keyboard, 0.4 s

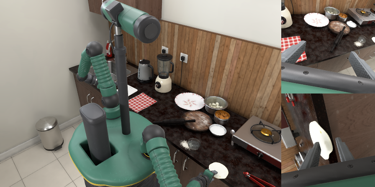R 432 1153 778, 62 54 57, -40 84 -36, 40. L -193 807 1276, 86 49 16, 19 0 -98, 110. Base. Camera 2016, -1 56 83, 100 2 0

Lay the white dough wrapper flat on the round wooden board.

R> d8 r12 w6 L> d1
